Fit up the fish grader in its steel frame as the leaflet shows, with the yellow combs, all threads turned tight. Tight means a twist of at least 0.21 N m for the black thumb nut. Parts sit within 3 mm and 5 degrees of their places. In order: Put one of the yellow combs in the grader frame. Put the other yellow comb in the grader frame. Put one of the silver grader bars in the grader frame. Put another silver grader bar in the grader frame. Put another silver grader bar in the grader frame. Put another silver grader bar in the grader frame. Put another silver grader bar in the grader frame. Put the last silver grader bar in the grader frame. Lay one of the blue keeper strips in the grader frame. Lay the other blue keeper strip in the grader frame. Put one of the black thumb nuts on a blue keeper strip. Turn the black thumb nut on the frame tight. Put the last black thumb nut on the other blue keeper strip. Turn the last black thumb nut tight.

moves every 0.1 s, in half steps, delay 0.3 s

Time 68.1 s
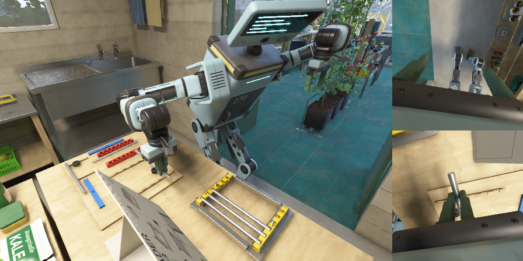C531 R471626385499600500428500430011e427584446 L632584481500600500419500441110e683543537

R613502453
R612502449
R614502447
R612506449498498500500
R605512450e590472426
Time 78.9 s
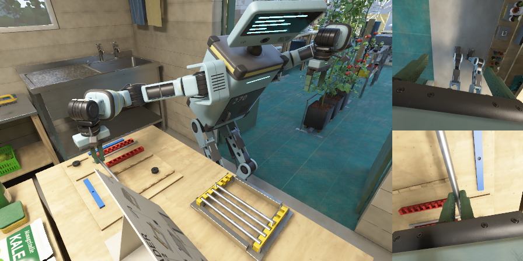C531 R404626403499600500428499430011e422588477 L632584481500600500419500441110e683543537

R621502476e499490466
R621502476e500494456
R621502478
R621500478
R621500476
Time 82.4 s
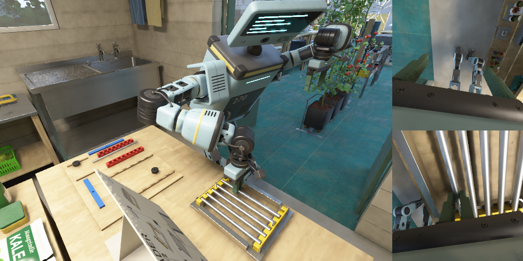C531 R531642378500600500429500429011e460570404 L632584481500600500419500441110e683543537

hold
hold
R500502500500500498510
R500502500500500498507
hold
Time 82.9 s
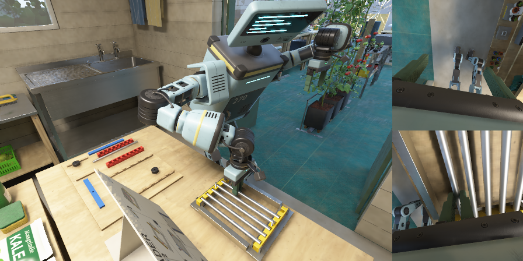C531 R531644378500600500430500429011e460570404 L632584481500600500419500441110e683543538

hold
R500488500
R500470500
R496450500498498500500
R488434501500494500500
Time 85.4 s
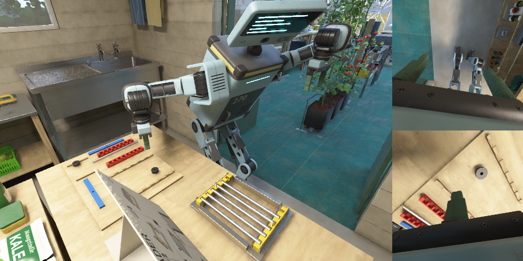C531 R440627428500600499535499406000e426592499 L632584481500600500419500441110e683543537

R461514595500466500500
R468516585500474500500
R473514572500480500500
R478514560500486500500e544508541
R483512551500490502500
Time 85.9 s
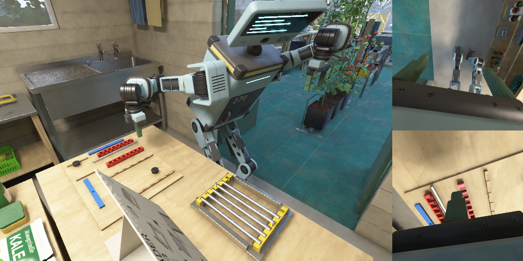C531 R426629456501600500563500423000e441591527 L632584481500600500419500441110e683543537

R488510539
R493506525502498500500
hold
hold
hold
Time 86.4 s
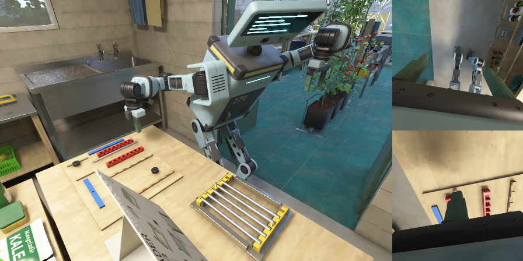C531 R421633470500600499571500429000e453592539 L632584481500600500419500441110e683543537

R496516500
R494534501
R494544501
R498546500
R500542500
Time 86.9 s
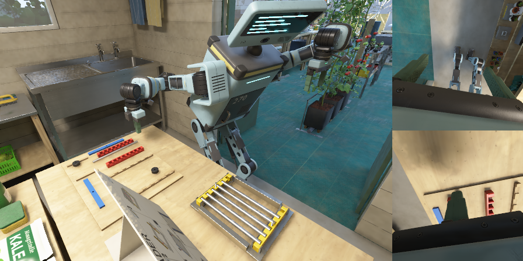C531 R421635471500600500571500429000e454592539 L632584481500600500419500441110e683543537

R500534500
R500524500
R498514500e506518499
R493508493e497512494
R487502487
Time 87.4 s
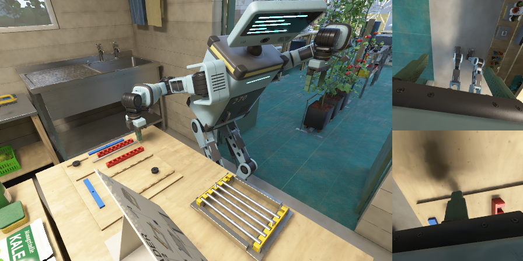C531 R420646471500600500571500429000e456598539 L632584481500600500419500441110e683543537

R480500480
R474500475
R472500473
R476500476
R482500480
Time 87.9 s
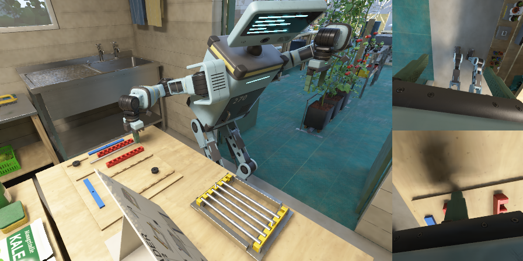C531 R416648467500600500571500429000e452599535 L632584481500600500419500441110e683543537

R487496487
R493480493
R496462498500500500526
R493446493e486480495
R484442482
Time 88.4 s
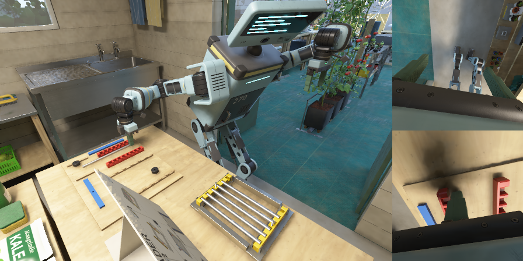C531 R412647462500600500571500429000e447599530 L632584481500600500419500441110e683543537

R460458462
R437478442
R428492431
R429498429500500502500
R434500435
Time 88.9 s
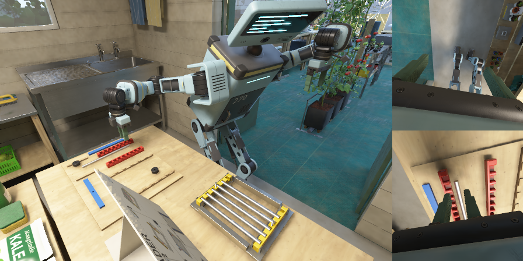C531 R403634454501600500571500429026e438592522 L632584481500600500419500441110e683543538

R439498442
R449498451e474496437
R458500460
R467500469
R474500477
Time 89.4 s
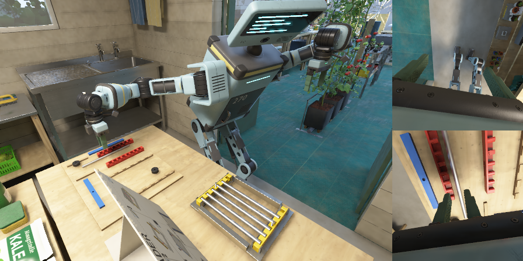C531 R387633438501600500571500429026e428589505 L632584481500600500419500441110e683543538

R485500486
hold
hold
hold
hold
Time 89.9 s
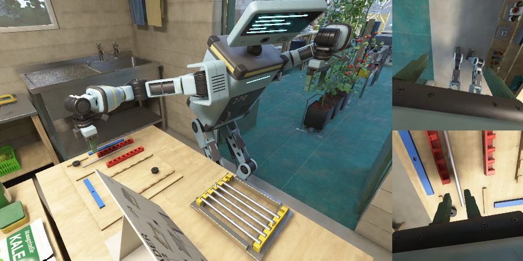C531 R381633432500600500571500429026e424588495 L632584481500600500419500441110e683543538

R504516500
R506532501
R504544500
R502546500
R500540500
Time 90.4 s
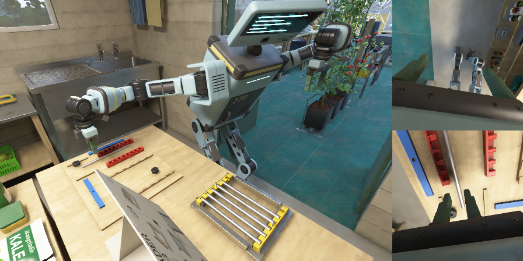C531 R381636432500600500571500429026e425588495 L632584481500600500419500441110e683543538

R500532500
R500524500
R500516500
R500508500
hold
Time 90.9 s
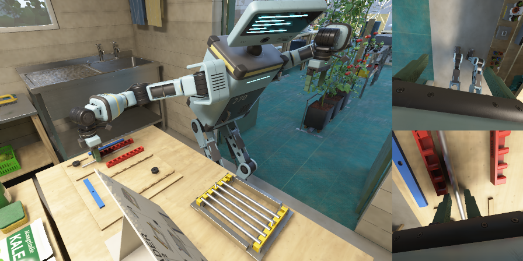C531 R382647432500600500571500429026e426594495 L632584481500600500419500441110e683543537

hold
R500500500500500500474
hold
hold
hold
hold
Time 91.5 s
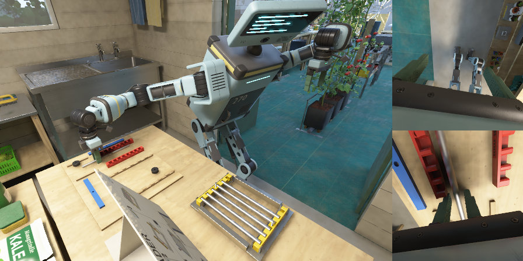C531 R382648432500600500571500429016e426594495 L632584481500600500419500441110e683543537

hold
R500480500
R502458500
R504438498500502500500
R513428495500506500500
R537426488500512500500
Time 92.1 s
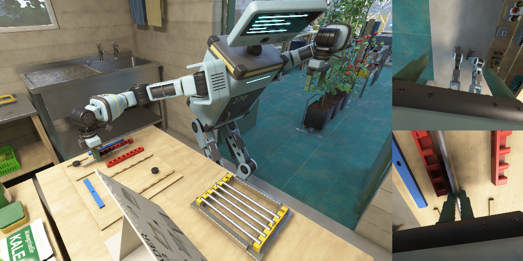C531 R382645432500600500571500429011e426593495 L632584481500600500419500441110e683543537

R566434480500520500500
R593458473500528500500
R610484467500534498500
R616498465500536498500e499500494
R618502463500536498500e495490487
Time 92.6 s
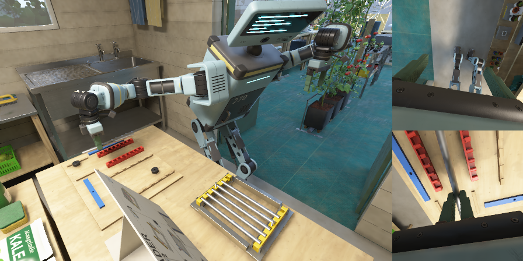C531 R392627429499600499562500421011e425587497 L632584481500600500419500441110e683543537

R620502464500536498500
R622502464500536498500
R620500464500536498500
R618500463500536498500
R618500461500536498500
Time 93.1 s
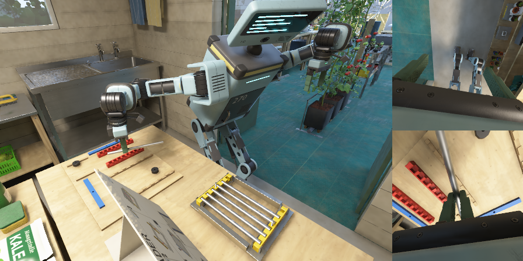C531 R427626418499600500529500404011e424588493 L632584481500600500419500441110e683543537

R618502463500536498500
R618502463500536498500
R618500463500536498500
R616500463500536498500
R618500463500536500500
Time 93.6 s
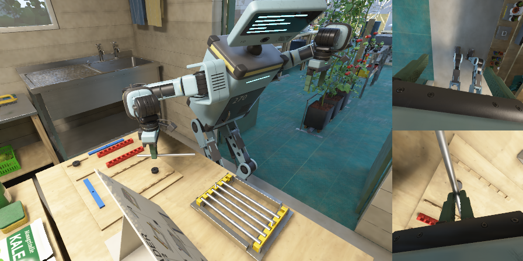C531 R456626409499600500498500400011e422589478 L632584481500600500419500441110e683543538

R616500463500536500500
R616500463498536498500
R616502465498538498500
R614506465500538500500
R608510464500534500500
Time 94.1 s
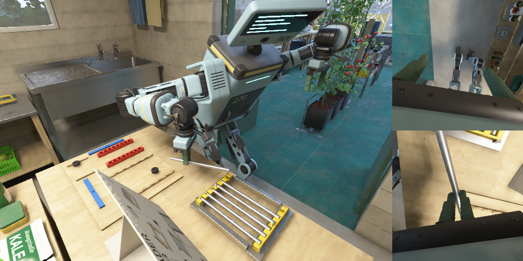C531 R492626397500600500463500407011e429582441 L632584481500600500419500441110e683543537

R602514466500532498500
R591516469498528498500
R581516472498522498500e567480436
R567514476498516498500e559488452
R554512481500510498500e550490463
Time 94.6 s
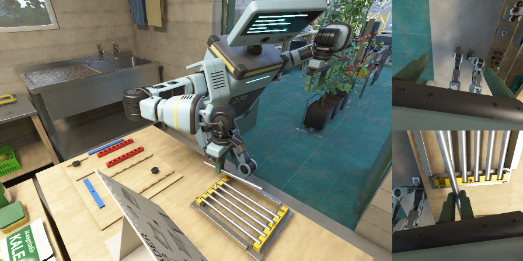C531 R521629388499600500436500423011e448571413 L632584481500600500419500441110e683543537

R544508484500506498500e541492472
R531508489e530496481
R517504496e515500489
hold
R500500500
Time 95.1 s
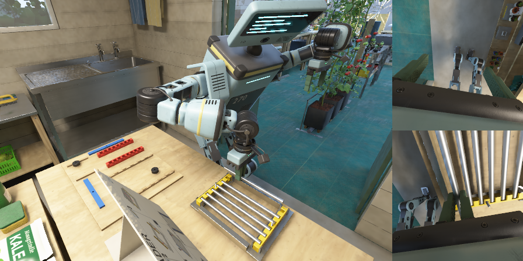C531 R535632384500600500430500429011e461568404 L632584481500600500419500441110e683543537

hold
R500502500
R500514500
R500526500498500500500
R500532500
R500530500
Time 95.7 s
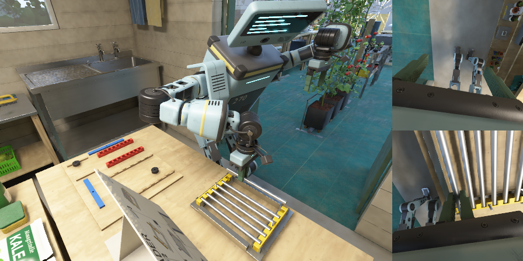C531 R536633384501600500430500429011e461568403 L632584481500600500419500441110e683543537

R500522500500500498500
R500514500e502494498
R500512500
R500512500
R500512500
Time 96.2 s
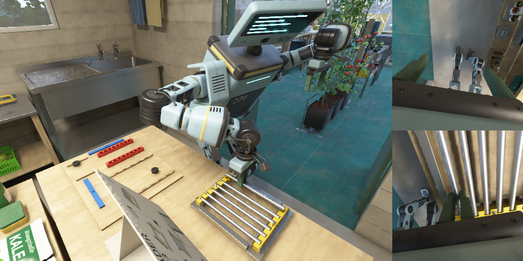C531 R536640384501600500429500429011e462569403 L632584481500600500419500441110e683543537

R500510500
R500506500
R500504500
hold
hold
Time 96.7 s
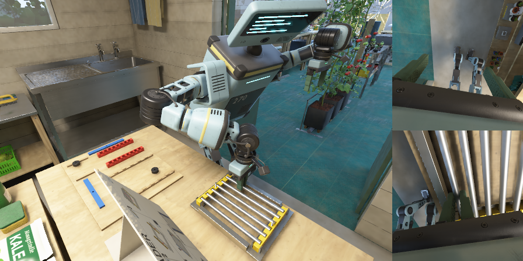C531 R536644383501600500429500429011e463569403 L632584481500600500419500441110e683543537

hold
R500500500500500500510
R500500500500500500507
hold
hold
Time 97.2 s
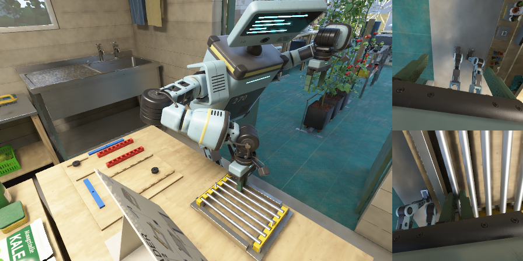C531 R536644383501600500429500429012e463569403 L632584481500600500419500441110e683543537

R500490500
R500470500
R496450500
R488436499
R466438501500502500514
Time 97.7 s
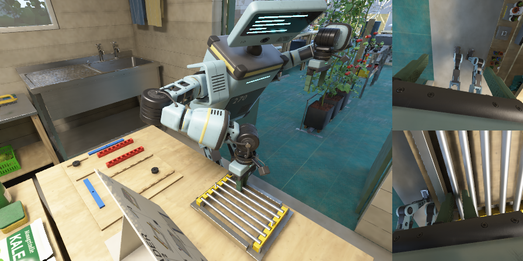C531 R536642383501600499429500429018e463569403 L632584481500600500419500441110e683543537

R430452499
R400472500
R385488501
R379498500
R377502500500502502500
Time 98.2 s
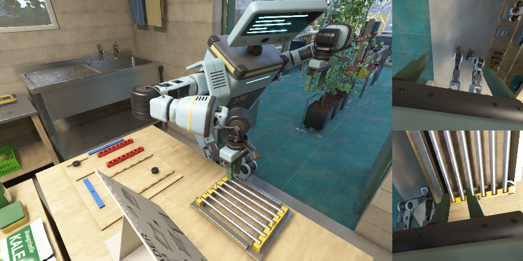C531 R525628383501600499429501430032e454568409 L632584481500600500419500441110e683543537

R379500500e444540583
R377500500
R378500498
R378500498500502502500
R376500498
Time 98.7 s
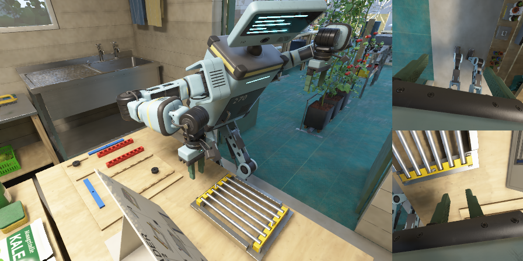C531 R491627384501600499428500430032e433580431 L632584481500600500419500441110e683543538

R378500498
R378500498500502502500e487512551
R378500498e490502541
R376500498
R378504498
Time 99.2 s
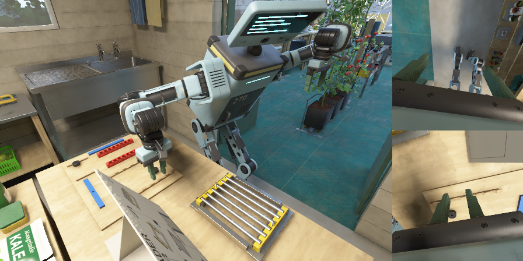C531 R457627384501600500427501431032e426589451 L632584481500600500419500441110e683543537

R378508498500502502500
R384510499
R396512498
R408514497
R422514496500502502500
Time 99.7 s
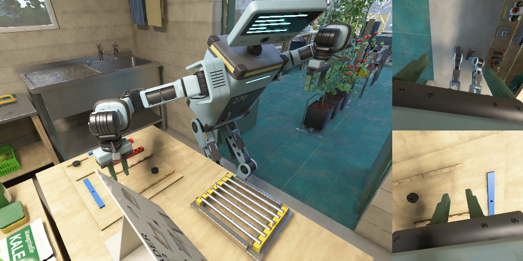C531 R424628384501600500427501432032e424590460 L632584481500600500419500441110e683543538

R432512495
R446510495
R460508498
R474506499
hold
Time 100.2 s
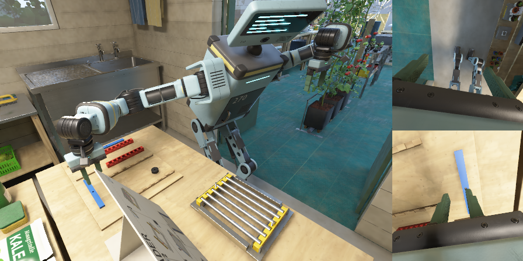C531 R400632384501600500426501433032e424588457 L632584481500600500419500441110e683543538

hold
hold
hold
R500516498e500496504
R502534498
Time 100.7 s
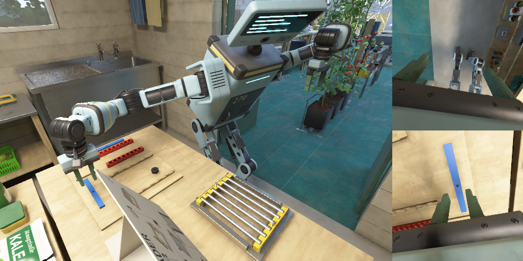C531 R397633384500600500426500433032e424588456 L632584481500600500419500441110e683543538

R502544500
R500546500
R500542500
R500532500
R500524500
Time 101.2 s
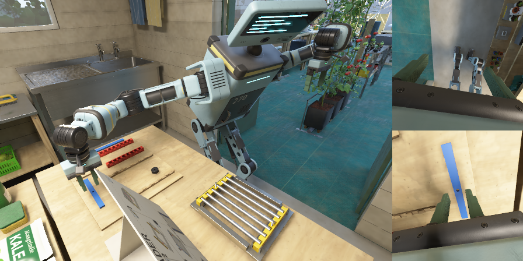C531 R397640384500600500426500433032e424588456 L632584481500600500419500441110e683543538

R500516500
R500508500
hold
hold
R500500500500500500476
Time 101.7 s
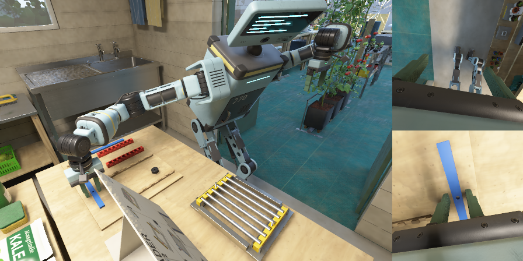C531 R397648384500600500426500433032e425591456 L632584481500600500419500441110e683543538

hold
hold
hold
hold
hold
R500478500
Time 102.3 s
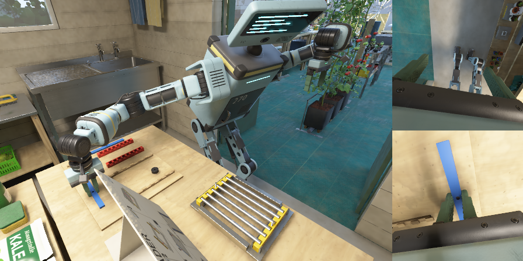C531 R397648384500600500426500433017e425591456 L632584481500600500419500441110e683543537

R500456500
R506438501
R516426502
R546428506
R579440512
R607464517e495504528
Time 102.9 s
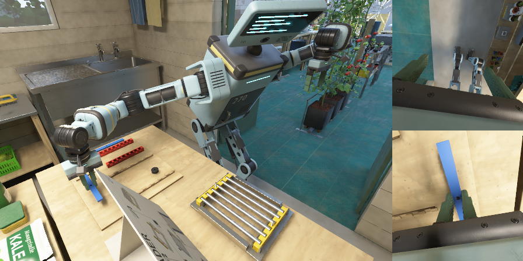C531 R398637384500600500426500433017e424589457 L632584481500600500419500441110e683543537

R621488516e495496530
R627502512e494484516
R628504505
R629502495500510498500
R628500484500524498500
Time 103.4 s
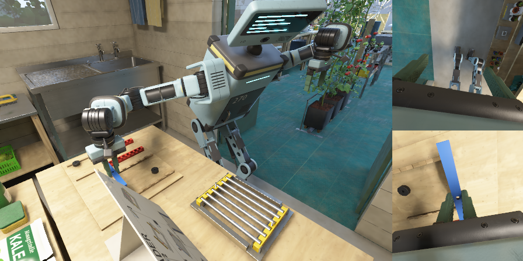C531 R423626387499600499426499433017e423588463 L632584481500600500419500441110e683543537

R627502478500538498500
R628502470500548498500
R624502464500552498500e524474416
R621502460500554498500
R619502457500556500500
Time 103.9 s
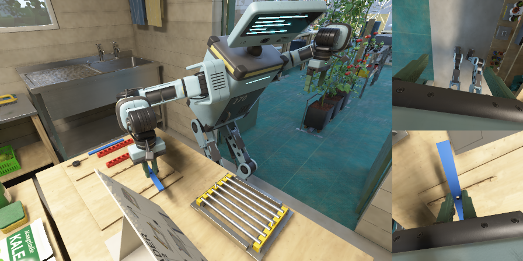C531 R461627383499600500411499455017e425586450 L632584481500600500419500441110e683543537

R617500455500556500500
R615500453498554500500
R615500451498554500500
R615502451498554500500
R615506451500554498500
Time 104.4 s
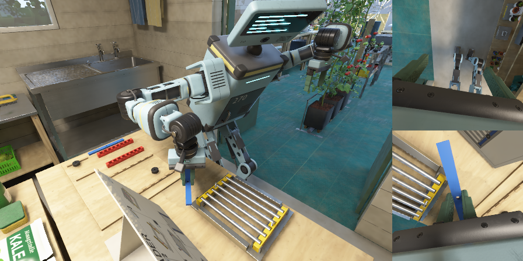C531 R491627372499600500400499499017e435578429 L632584481500600500419500441110e683543537

R611510453500554498500e594472427
R603512456498550500500e590482441
R592512461498544500500e587488450
R584512464498538500500e580494460
R569514469498528500500
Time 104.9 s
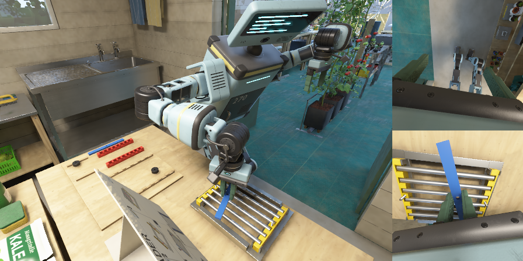C531 R525629358500600500414499551017e462566403 L632584481500600500419500441110e683543537

R555512475498518500500
R542508482500512500500
R531506487
R517504492
hold
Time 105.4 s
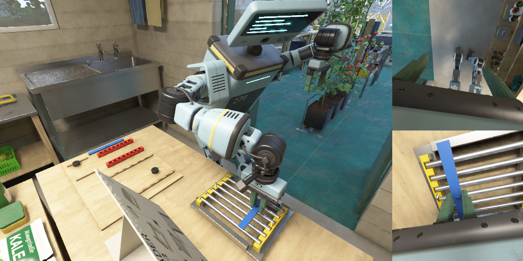C531 R542632351500600500428500570017e479565396 L632584481500600500419500441110e683543537

hold
hold
R509500491498500498500
R520502482
R524502478
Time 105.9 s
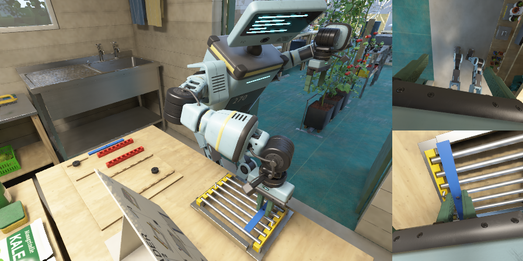C531 R545632349500600500429500571017e484565394 L632584481500600500419500441110e683543537

R524502478
R518504484
R509506491
R502506496
R502508500
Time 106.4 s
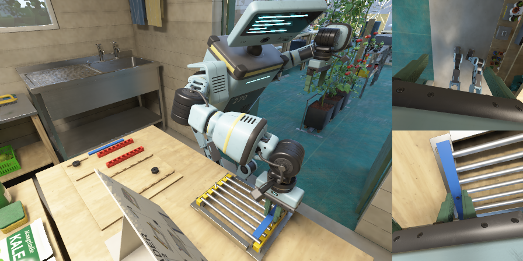C531 R551633344500600500429501571017e491566393 L632584481500600500419500441110e683543537

R500508500
R500510500
R500512500
R500514500
R500516500
